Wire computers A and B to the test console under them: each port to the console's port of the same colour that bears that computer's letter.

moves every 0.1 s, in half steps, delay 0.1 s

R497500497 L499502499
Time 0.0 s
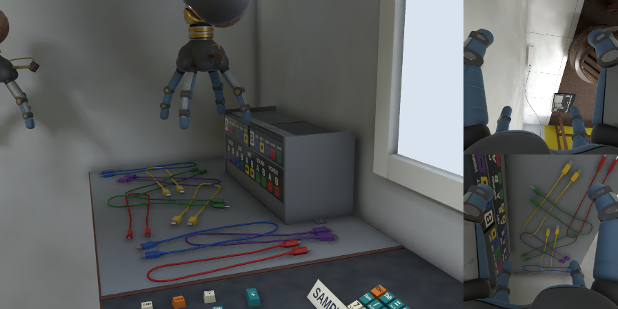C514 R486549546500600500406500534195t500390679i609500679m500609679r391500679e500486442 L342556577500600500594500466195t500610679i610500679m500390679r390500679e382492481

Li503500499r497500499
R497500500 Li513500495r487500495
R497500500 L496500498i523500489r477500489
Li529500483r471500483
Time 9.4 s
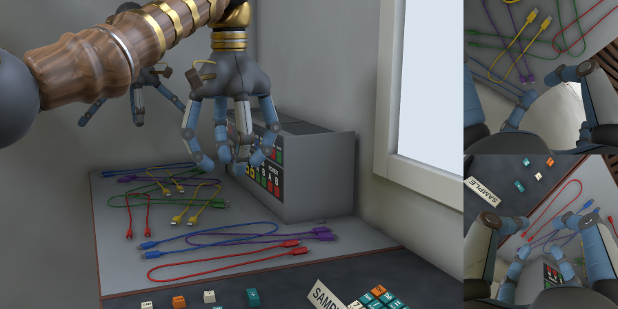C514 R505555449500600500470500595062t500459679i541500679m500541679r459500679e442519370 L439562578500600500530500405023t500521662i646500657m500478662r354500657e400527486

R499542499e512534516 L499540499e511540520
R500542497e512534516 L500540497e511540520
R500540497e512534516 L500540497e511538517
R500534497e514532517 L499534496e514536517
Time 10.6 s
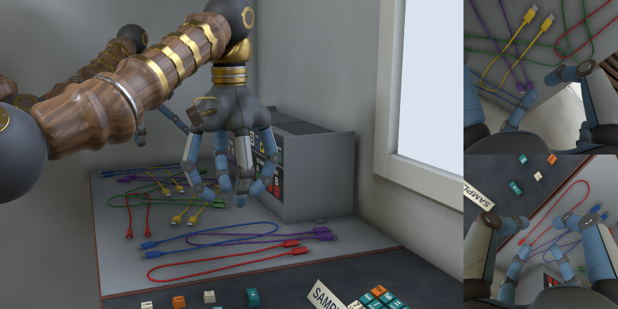C514 R505567449500600500470500595062t500459679i541500679m500541679r459500679e443534370 L439574578500600500530500405023t500521662i646500657m500478662r354500657e401542486

R522488482492494483500t500501500i499500500m500499500r501500500e526440481 L523518478501522504500t500499500i500500501m500501500r500500501e519468488
R539476471488490473500t500505498i493500498m500493498r507500498e532414470 L542528463501534507500t500495497i496500503m500508495r504500503e519460479
R552470464484486466500t500499501i502500502m500502502r498500502e532396467 L553538452503544509500t500502502i499500500m500498502r501500500e516456476
R562468457478484460500m500502501r498500501e526402472 L562544446501552510500t500502502i503500497r497500497e518452475
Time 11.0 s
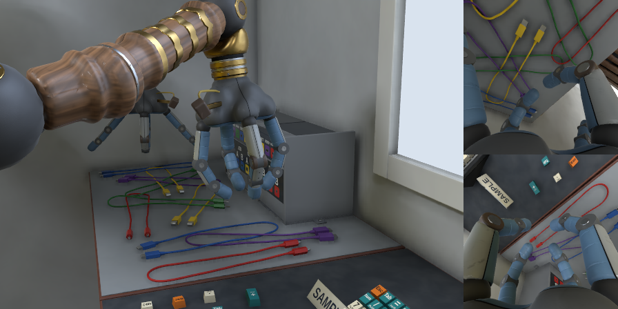C514 R512563445515599492466513593050t500465678i534500677m500534677r466500677e446523364 L445579572495600500510501401015t500518661i642500661m500483660r358500661e402537481

R565470455475482457500i503500501e517428481 L568548443501556510500t500502502i505500496r495500496e520448478
R565480455473476454500 L565546446501554510500e516462488
R560492456468472453500 L558538450503548509500i504500496r495500496e507490502
R552496462467470454500 L542530463503536506500r498500498e503508511
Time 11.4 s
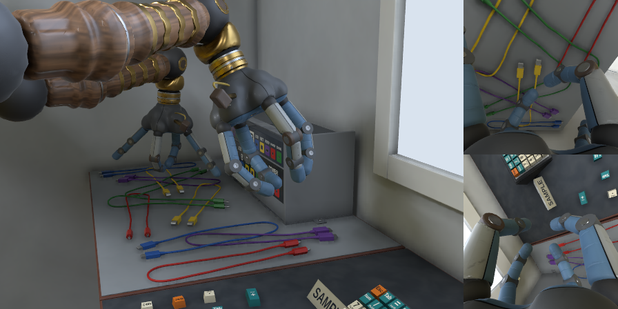C514 R528557435548585479460543581055t500463679i537500679m500537679r463500679e447507355 L459589561488599504470500405021t500520663i644500659m500480662r356500659e404527473

R546496467466468455500e497486489 L526522475500524503500
R536488474463464458500e497486491 L513510488500512500500r498500498
R526482481463464461500
R514478489461462462500
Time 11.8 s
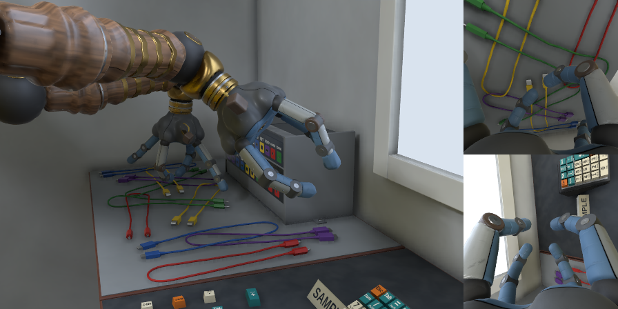C514 R538554429577559475461574555055t500463679i537500679m500537679r463500679e444502349 L465593557486599507455500411021t500520663i646500657m500480662r356500660e403528473

R504478493461462465500
R494476500461462468500
R486478505458462471500
R474484511457460472500
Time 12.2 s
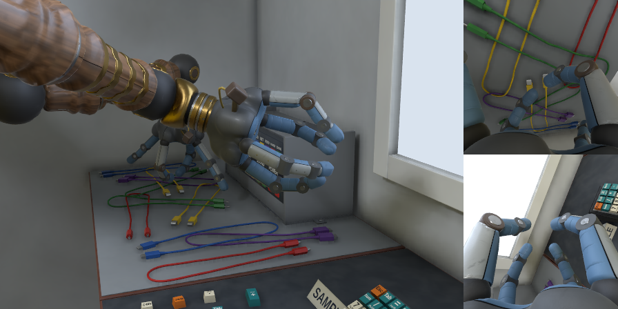C514 R539548429594531486472594519055t500463679i537500679m500537679r463500679e442493343 L465593557487599507455500411021t500520663i646500657m500480662r356500659e403528473

R464488515458460474500
R453496517458460476500
R442504520457460478500
R432510521457458481500e496470496
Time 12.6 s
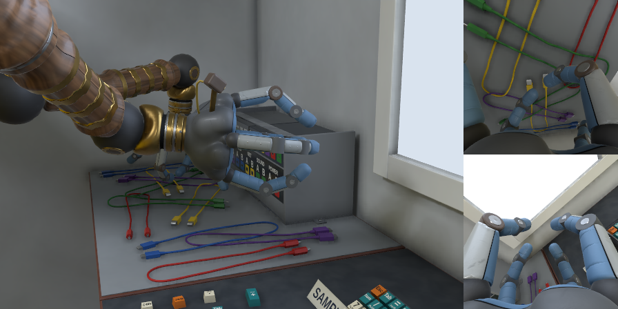C514 R530545434599512509490598480055t500463679i537500679m500537679r463500679e440483340 L465593557487599507455500410021t500520663i646500657m500480662r356500659e403528473

R425516520457458481500e472504471
R413526517458460482500e452534452
R403532515459460484500e439540445
R412530512464464485500e442536453
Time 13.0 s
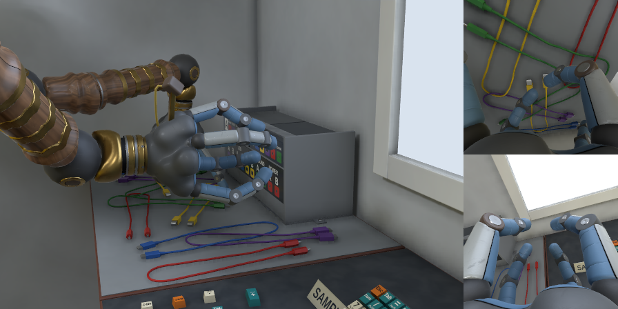C514 R512549440593506536514585450055t500463679i537500679m500537679r463500679e433482332 L464593557487599507455500410021t500520663i646500657m500480662r356500659e403528473

R426526510471470489500e447530462
R447522509479478492500e458528471
R466514505486484494500e469526482
R484508501e490516496
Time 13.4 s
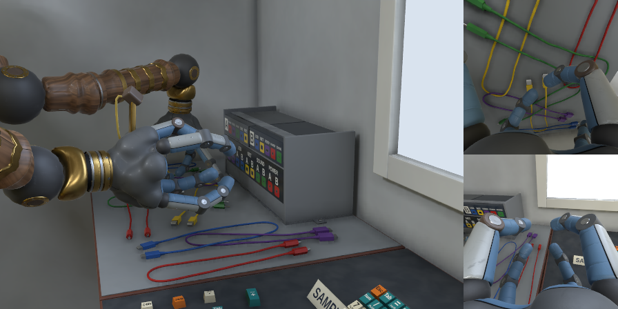C514 R497554443585509552531571437055t500463679i537500679m500537679r463500679e419489322 L464593557487599507455500410021t500520663i646500657m500480662r356500659e403528473

hold
hold
hold
hold
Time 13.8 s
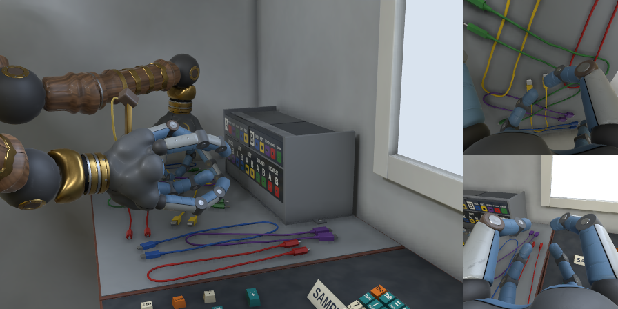C514 R496555443584509553533570437055t500463679i537500679m500537679r463500679e415491320 L465593557487599507455500410021t500520663i646500657m500480662r356500659e403528473

hold
R500502494 L499500496
R502502493 L500500494
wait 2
L500500497
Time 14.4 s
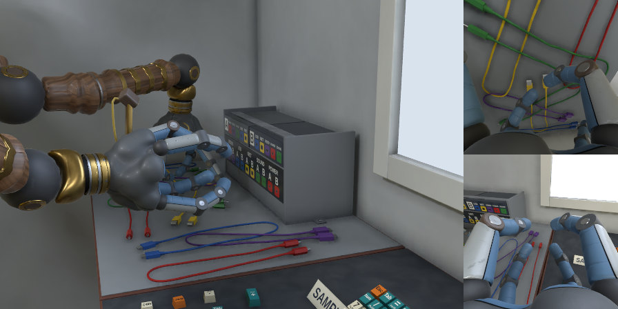C514 R497555443584509553533570437055t500463679i537500679m500537679r463500679e415491320 L465593556487599507455500410021t500520663i646500657m500480662r356500659e403528473

hold
L499506499
L499520499
L499532499
L499534499
L497532500
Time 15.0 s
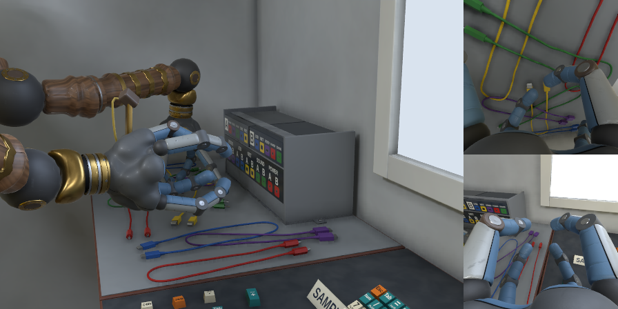C514 R497555443584509553533571437055t500463679i537500679m500537679r463500679e415491320 L465596556487599507455500410021t500520663i646500657m500480662r356500659e402530474

L499528499
L497520491
L495510474
L491502459e490498484
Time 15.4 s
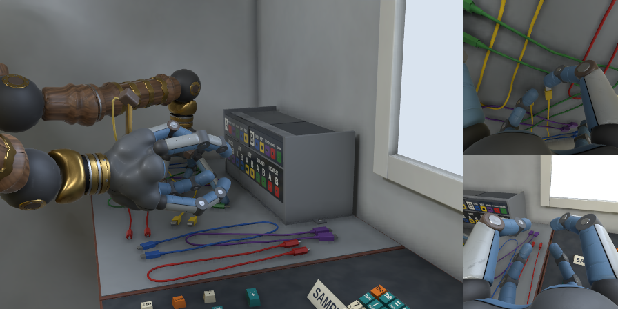C514 R497555443584509553533570437055t500463679i537500679m500537679r463500679e415491320 L465602556486599507455500410021t500520663i646500657m500480662r356500659e401532474

R499502496 L487500452e486496477
L484498454
L480496461
L482488473
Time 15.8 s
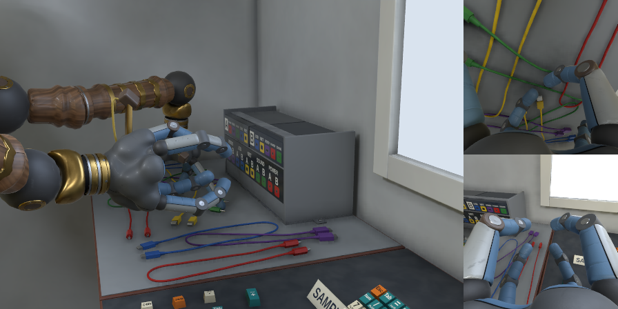C514 R497555443584509553533571437055t500463679i537500679m500537679r463500679e415491320 L462602547487599507456500410021t500520663i646500657m500480662r356500659e396532468

L493474504
L506468535
L511480567
L514496581
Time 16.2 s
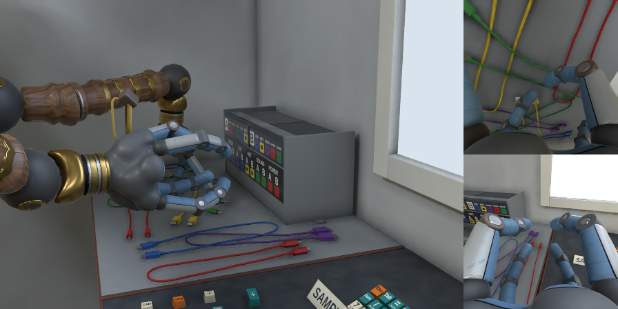C514 R497555443584509553533571437055t500463679i537500679m500537679r463500679e415491320 L461597548487599507455501410021t500520663i646500657m500480662r356500659e396531467

L514504578e551494568
L510506560
L505512534
L501520516
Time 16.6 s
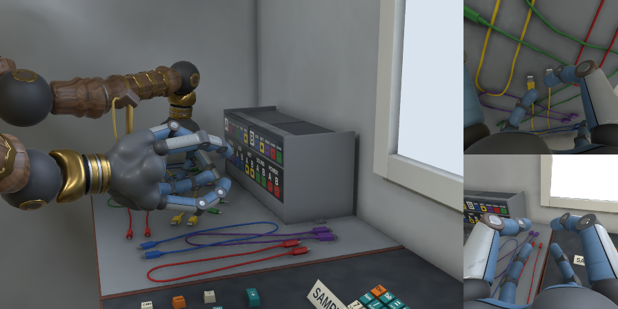C514 R497555443584509553533570437055t500463679i537500679m500537679r463500679e415491320 L464597564486599506455499410021t500520663i646500657m500480662r356500659e405530478

L500524503
L499522493
L495514474
L490506460
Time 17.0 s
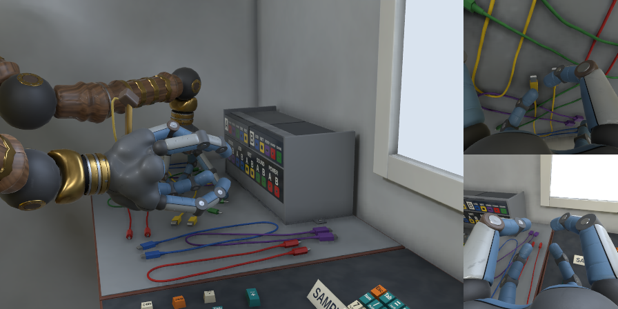C514 R497555443584509553533571437055t500463679i537500679m500537679r463500679e415491320 L464602566486599507456500410021t500520663i646500657m500480662r356500659e405532480

L484500454
L483496456
L485486464
L488474476e502486490
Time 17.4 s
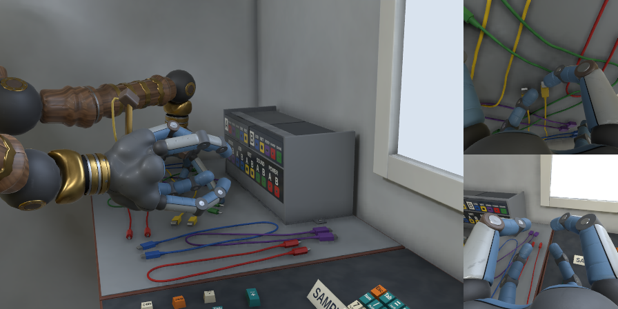C514 R497555443584509553533571437055t500463679i537500679m500537679r463500679e415491320 L462602559487599507455500410021t500520663i646500657m500480662r356500659e400534474

L493466487
L502468490500502500500
L513478488499504499500
L526484475497510497500
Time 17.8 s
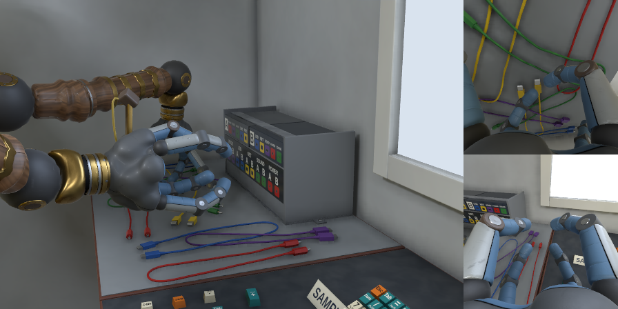C514 R497555443584509553533570437055t500463679i537500679m500537679r463500679e415491320 L460596554487599507455501411021t500520663i646500657m500480662r356500659e399531470

L543484461496516496500
L561478448494520494500
L575472437493524490500e521466502
L578472431493526490500e523464500
